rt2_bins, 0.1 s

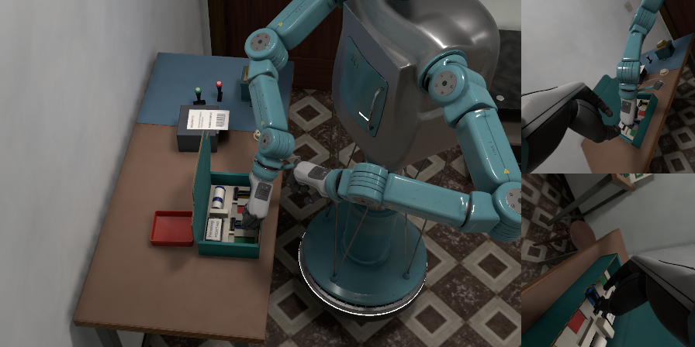R 506 133 896, 36 -26 -90, 44 90 -8, 10, tips 15 29 125, 15 65 125, 7 43 72. L 418 255 1103, 14 -22 -97, -49 83 -26, 11, tips 15 -28 124, 15 -66 126, 6 -44 74. Base. Camera 834 1005 2213, -25 -58 -77, -92 39 0

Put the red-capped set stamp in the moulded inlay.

0 127 129 136 128 128 128 228 128 128 128 128 128 128 128 129 128 128 128 128 128 128 128 227 128 128 128 128 128 128 128 128 128 128 128 128
